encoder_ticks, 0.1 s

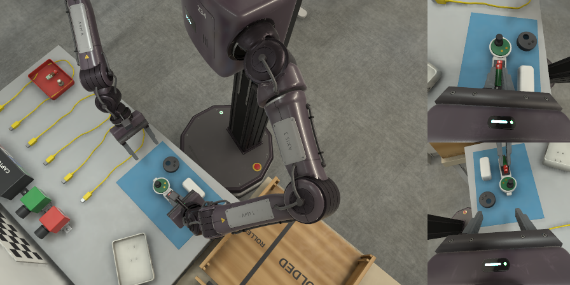R joints 75 25 -113 94 -29 8 -125, 399 78 941, -13 63 -77, 98 19 0, 73. L joints 59 75 -106 98 -23 21 -145, 393 271 894, 16 -62 -76, -97 -26 0, 13. Torso joints 876. Base. Camera 411 540 2033, -19 -31 -93, -86 51 1
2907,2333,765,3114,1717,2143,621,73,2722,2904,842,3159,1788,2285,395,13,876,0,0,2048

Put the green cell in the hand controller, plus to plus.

2886,2300,757,3107,1725,2125,613,73,2717,2900,841,3152,1793,2288,393,0,876,0,0,2048
